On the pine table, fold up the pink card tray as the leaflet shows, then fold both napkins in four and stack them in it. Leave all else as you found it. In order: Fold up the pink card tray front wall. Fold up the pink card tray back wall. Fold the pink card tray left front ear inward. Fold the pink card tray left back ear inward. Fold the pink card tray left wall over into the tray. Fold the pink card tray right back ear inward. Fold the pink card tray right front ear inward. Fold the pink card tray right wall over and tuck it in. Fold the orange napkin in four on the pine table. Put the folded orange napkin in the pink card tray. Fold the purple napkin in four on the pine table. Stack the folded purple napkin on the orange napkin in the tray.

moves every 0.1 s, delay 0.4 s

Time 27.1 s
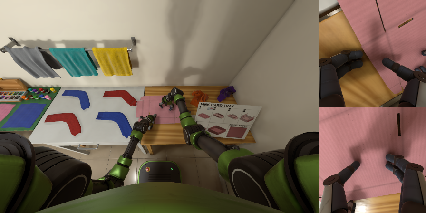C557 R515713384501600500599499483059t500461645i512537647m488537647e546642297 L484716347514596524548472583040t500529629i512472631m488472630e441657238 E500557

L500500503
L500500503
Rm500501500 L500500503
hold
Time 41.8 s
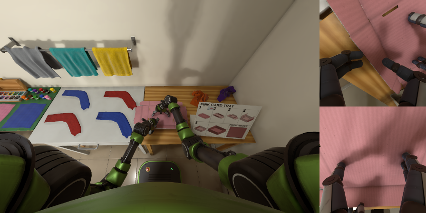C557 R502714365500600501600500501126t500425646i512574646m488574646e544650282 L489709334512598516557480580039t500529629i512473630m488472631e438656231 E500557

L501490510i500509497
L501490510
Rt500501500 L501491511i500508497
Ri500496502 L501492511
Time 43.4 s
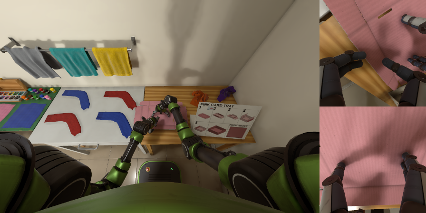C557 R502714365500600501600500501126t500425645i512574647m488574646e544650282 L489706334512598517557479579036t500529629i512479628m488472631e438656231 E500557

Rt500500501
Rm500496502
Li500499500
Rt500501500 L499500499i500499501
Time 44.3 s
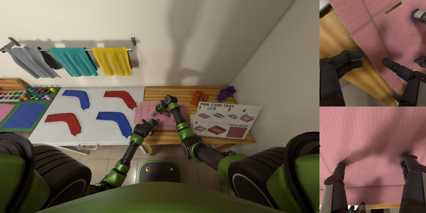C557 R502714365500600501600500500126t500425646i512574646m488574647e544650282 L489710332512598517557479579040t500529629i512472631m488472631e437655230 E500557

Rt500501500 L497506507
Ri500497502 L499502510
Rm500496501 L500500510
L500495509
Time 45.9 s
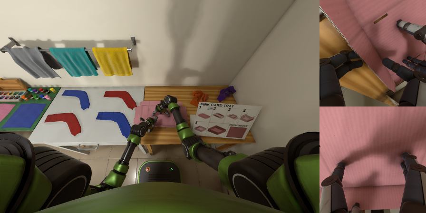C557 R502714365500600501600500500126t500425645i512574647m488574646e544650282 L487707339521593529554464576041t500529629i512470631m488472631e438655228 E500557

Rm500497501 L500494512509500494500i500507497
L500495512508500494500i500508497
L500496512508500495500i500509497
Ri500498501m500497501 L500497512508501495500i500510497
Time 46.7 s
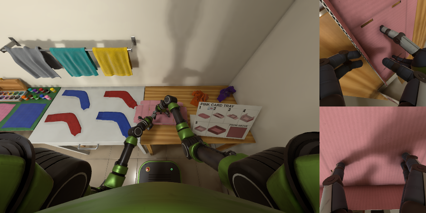C557 R502714365500600501600500500126t500424645i512573646m488574647e544650282 L487704346532584544548445568041t500529629i512469631m488472631e439655226 E500557

Rt500503501i500498502m500496501 L501503512
Li500506499
hold
Li500504500
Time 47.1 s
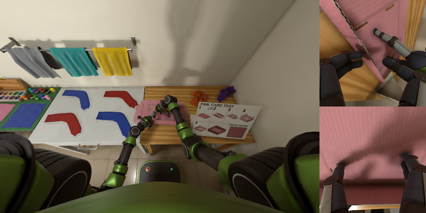C557 R502714365500600501600500500126t500424645i512574646m488574647e544650282 L486704350537578551545437563038t500529629i512474629m488472631e440655227 E500557

Rt500503501 Li500502501
L501500501i500501501
Ri500497501 Li500500501
Li500500501
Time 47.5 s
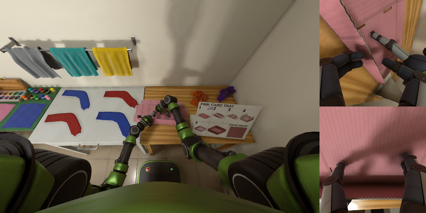C557 R502714365500600501600500500126t500424645i512574647m488574646e544650282 L486705351537577552544436563037t500529629i512477628m488472631e441655228 E500557

R501506496499500500500 Li500499502
R501507496499500499500 L501501501t500499499i500500501m500502499
Rt500504502 L500503502501501499500t500497499i500501501m500503499
R501507496499500499500 L500504503502501499500t500493498i500504500m500506498
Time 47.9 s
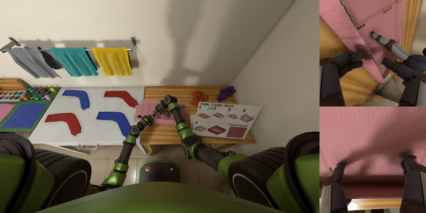C557 R502714365500600501600500501126t500424645i512574647m488574646e544650282 L486704352537577552544436562037t500529629i512476629m488472631e441655229 E500557

Ri500497500m500497502 L499505504502501498500t500489495i500507498m500509497
L499505505503500498500t500487494i500509497m500510496
L499505505503500498500t500488494i500511497m500510496
Rt500505502i500498501 L500504505503500498500t500494499i500508500m500506499
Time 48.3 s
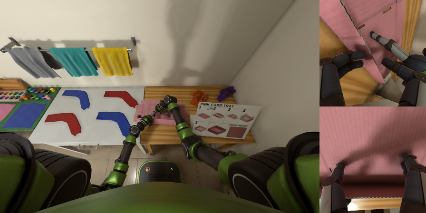C557 R502714365501600501600499500126t500424645i512574647m488574646e544650282 L486705352538576553544435562033t500526628i512477629m488475630e441656229 E500557

L500504504503501498500
L500505504t500502504i500501503m500500502
L500505504502501498500t500507506i500494505m500496504
Rm500496501 L500504504502500498500i500492506
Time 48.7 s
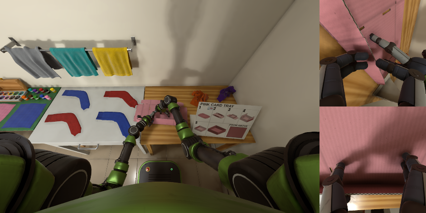C557 R502714365501600501600499500126t500424645i512574646m488574647e544650282 L486706354539574555542432560009t500512622i512486626m488485626e441656230 E500557

Li500491506
L500503501i500491506
Li500490506
Rm500496502 L500503500500501500500i500489505
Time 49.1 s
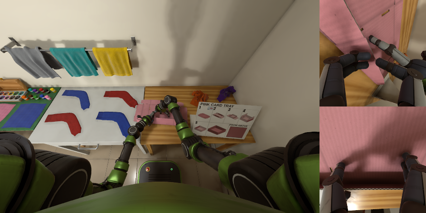C557 R502714365501600501600499500126t500425645i512574646m488574647e544649283 L485707355541571557541430558015t500517628i512487628m488483630e442656231 E500557

Li500489506
Rt500505502 Li500488506
L500502499t500501500i500487506m500499500
L499498494498501501500i500486506
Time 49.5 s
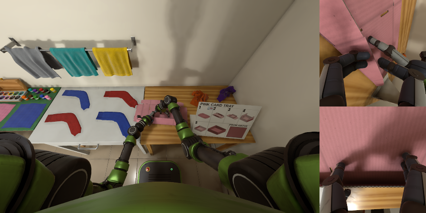C557 R502714365500600501600499500126t500425645i512574646m488574646e544650283 L485707355541571558541429558018t500519629i512486629m488482631e442656231 E500557

L498492489496501502500t500502500i500485505m500498500
L497487484494501503500i500487504
Rm500495501 L497484482494500504500m500498500
L496482481494500504500
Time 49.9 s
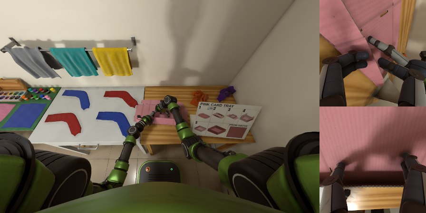C557 R502714365501600501600499500126t500425645i512574646m488574647e544649283 L485707355541571558541429558021t500520629i512482631m488482631e442656231 E500557

L496481482493500505500t500502500i500498500m500498500
Ri500498502 L494480487491501506500i500502499
L492480492488501508500t500499500i500494501m500501500
R501507495 L490480496486500510500t500496499i500498500m500503499
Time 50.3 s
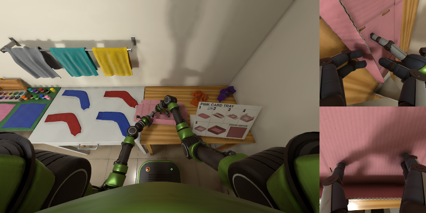C557 R502714365501600501600499500126t500425645i512574646m488574646e544650282 L484702350538576553544435562029t500521629i512469634m488480631e441655226 E500557

R501508494499499499500t500505502i500498501m500496502 L489480498485499511500t500498499i500499500m500501499
R501508492499498499500 L489481499485499511500t500504501i500510496m500497500
R501508491499497499500 L488480499485499511500t500506501i500509496m500495500
R501507489499497499500 L488480499485499511500
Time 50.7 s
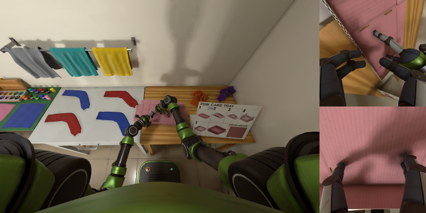C557 R502714365501600501600499500126t500425645i512574647m488573646e544650282 L482696346532584544550445568031t500521629i512466635m488480631e441655225 E500557

R501507487499496499500 L489480500485499511500t500503500m500497500
R500507486499496499500i500497500 L490481506486499510500
R500507487499496499500 L492483513487499509500t500501500i500499500
R500507487499496499500 L493483519488499508500m500499500
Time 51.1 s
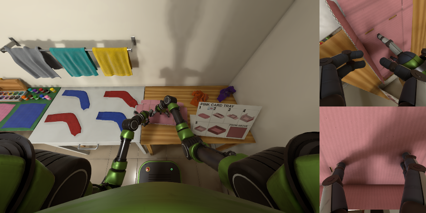C557 R501714364501600501600499502126t500425646i512575647m488573647e544650281 L478690345522593530555463575032t500525629i512475631m488477630e442656231 E500557

R500507488m500497501 L494484522489499508500t500501500
R500507488499497499500 L494483523489499508500
R500507488499497499500 L494483523489500508500t500501500m500499500
R500507489499497498500 L494483523489499508500
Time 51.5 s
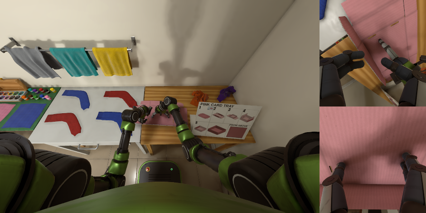C557 R501714361501600501600499506126t500425646i512574646m488573647e544651279 L475685348511598516557481580034t500526629i512475631m488475630e444657244 E500557

R501507490499497498500m500497502 L494483523489499508500t500501500i500499500m500498500
L494483523489499508500m500499500
R501507493 L494484523489499508500t500501500m500499500
Rm500498501 L494484523489499507500i500499500
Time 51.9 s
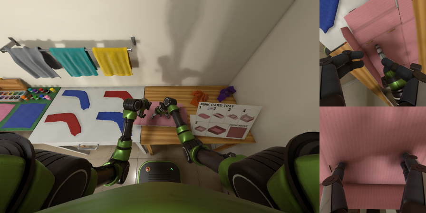C557 R501714359500600501600499508126t500425646i512574646m488574647e545651277 L473680355503600504557495582036t500527629i512474631m488474630e447656260 E500557

Ri500499501 L495484523489499507500t500501500i500499500m500499500
Rt500504501 L495483523489499507500
L495484522489499507500
Rm500498500 L496488515492500506500
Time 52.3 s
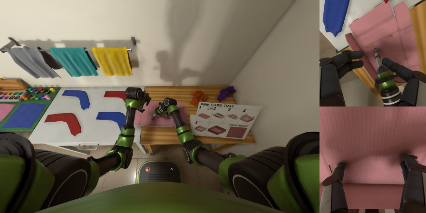C557 R501714358501600501600499509126t500425646i512573646m488574647e545651277 L471676361495600493556509582037t500528630i512473631m488473630e449654271 E500557

Rt500503502
R502507494499499499500 L499496502
hold
hold
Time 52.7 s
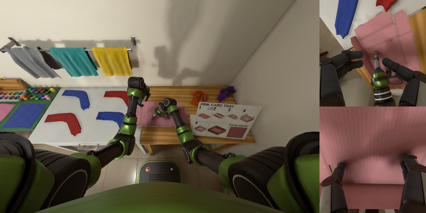C557 R501714358501600501600499509126t500426645i512574647m488574647e545651277 L469670369487597479554524581039t500529630i512473631m488473630e452647288 E500557

hold
R501507495t500503501 L500500500
L500501500
R501506495e499503500 L500503499e500503501
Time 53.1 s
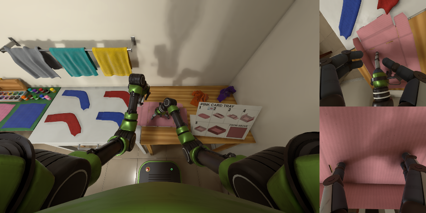C557 R501714358500600501600500510126t500425646i512574647m488574646e545652277 L468669370486597478554526580039t500529630i512473631m488473630e452646290 E500557

Ri500499500e499507500 L500507499e500507501
Re500512500 L500511499e500512501
Re500516500 L500515499e500516501
Re500520500 L500519499e500519501
Re499523500 L500522499e500523501
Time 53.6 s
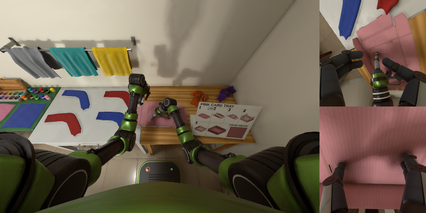C557 R501713358500600501600499510126t500425646i512574647m488574646e545651277 L468670370486597478554526580039t500529630i512473631m488473630e452646290 E500557

Re499526500 L500525499e500525501
Re499527501 L500526500e500527501
Re499527502 L500527500e500527501
Re499527502 L500527500e500527501
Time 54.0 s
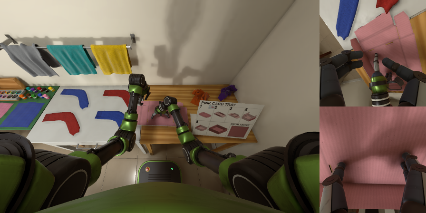C557 R501707358500600501600500510126t500425646i512574646m488574646e545652276 L468670370486597478554526580039t500529630i512473631m488473630e452646290 E500557

Ri500500501m500499501e499526503 L500526499e500526501
Re498524503 L500524499e500525501
Re499521503 L500521499e500522501
Rt500502501i500499500e499518502 L501517499e500518501
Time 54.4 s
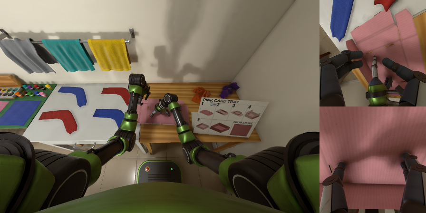C557 R501699358500600501600500510126t500425646i512574646m488574646e545651277 L468670370486597478554526580039t500529630i512473631m488473630e452646290 E500557

R501507495 L501513499e500514501
L501509499e500509501
hold
hold
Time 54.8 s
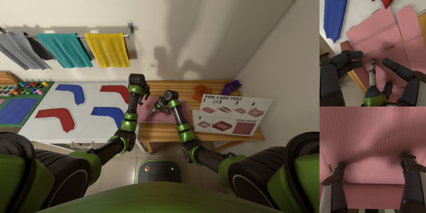C557 R501691358501600501600499510126t500425646i512574647m488574647e544651278 L468670370486597478554526580039t500529630i512473631m488473630e452646290 E500557

R501507496
hold
hold
L503503505499499500500
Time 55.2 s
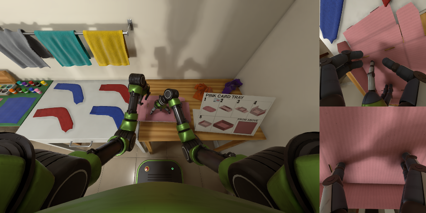C557 R501689358501600501600499510126t500425646i512574647m488574647e544651278 L468669370486597478554526580039t500529630i512473631m488473630e452646290 E500557

L506507512498499501500
L510512520497498502500
L512516526496498503500
Rm500498500 L515519531496498503500
L516521534495498503500
L518522536495498503500
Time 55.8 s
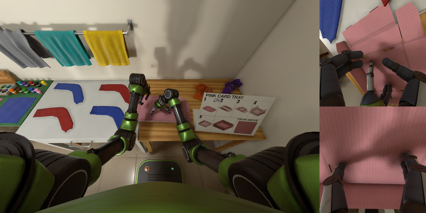C557 R501689358501600501600499510126t500425646i512574647m488574647e544651278 L469671372485596477553527580039t500529630i512473631m488473630e453644293 E500557

L519522537495497503500
L518521536496497503500
L516519533496497503500
L513516528497498503500
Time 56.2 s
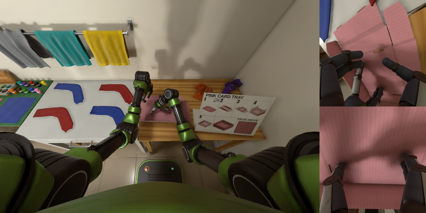C557 R501689358500600501600499510126t500425646i512574647m488574646e544651278 L474677382483594471550534580039t500529630i512473631m488473630e457637303 E500557

Rm500499501 L511513522497499502500
L507511513
L503509506
L501509502
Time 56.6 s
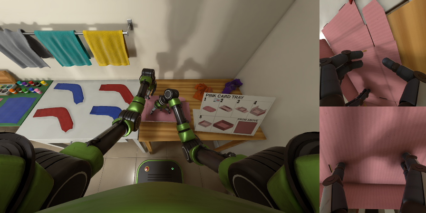C557 R501689357500600501600500510126t500425646i512574647m488574646e544651278 L479684393480592465546540579039t500529630i512473631m488473630e462623316 E500557

L500508501
L500509500
L499508499
L499505498
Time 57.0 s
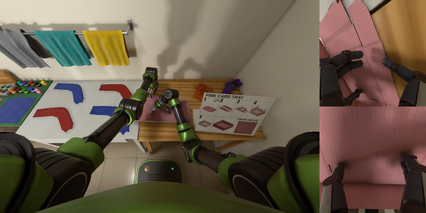C557 R501689357500600501600499510126t500425646i512574647m488574647e544651278 L482687397479590462545543578039t500529630i512473631m488473630e464616321 E500557

Rt500503500 L499503496
L499502495
L499502493t500502501
Rt500503501 L499502492
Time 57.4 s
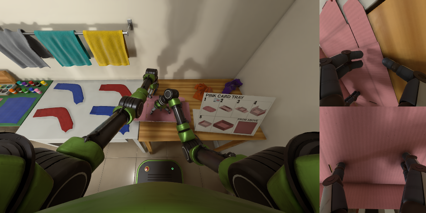C557 R501689357500600501600499510126t500425646i512574647m488574647e544651278 L482690398479591463545543578038t500528629i512473631m488473630e464614323 E500557

Rm500498501 L500502491
Rt500503502 L500502491
L500503490
L500503490
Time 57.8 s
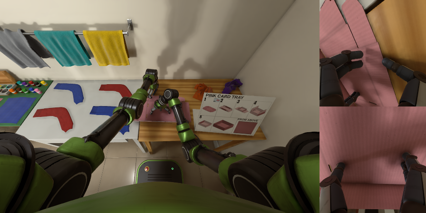C557 R501689357501600501599499510126t500425644i512574646m488574646e544651278 L482690398480591464545542579039t500529629i512473631m488473630e464616321 E500557

Rt500503502 L500503489
L501504489t500498501
L501504489t500496501
hold
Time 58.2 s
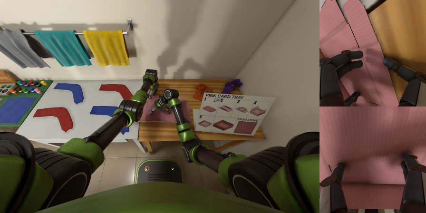C557 R501689357501600501599499510126t500425645i512574646m488574647e544651278 L482690397480591464545541579041t500531629i512473631m488473630e463619319 E500557

Ri500498501 L501505490t500494500
Lt500493499
Lt500492499
Lt500491499
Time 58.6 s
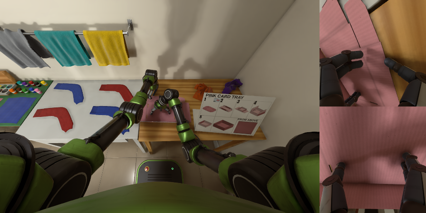C557 R501689357500600501599500510126t500425646i512574646m488574647e544651278 L481689396480591465545540580044t500533630i512473631m488473630e463621318 E500557

Rm500497501 Lt500490499
L501504492t500489498
L501503492t500489498
L501501492t500489498
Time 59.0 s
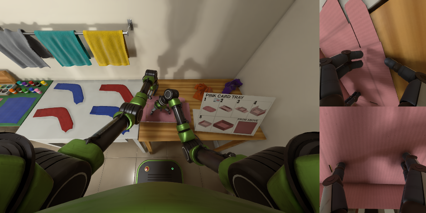C557 R501689357500600500599500510126t500425646i512574647m488574647e544651278 L481689396480592465544540580044t500533630i512473631m488473630e463621318 E500557

L501499492t500488497
L501498492
L501497492498501500500t500487496
L501495493
Ri500497501 L501495492t500487496
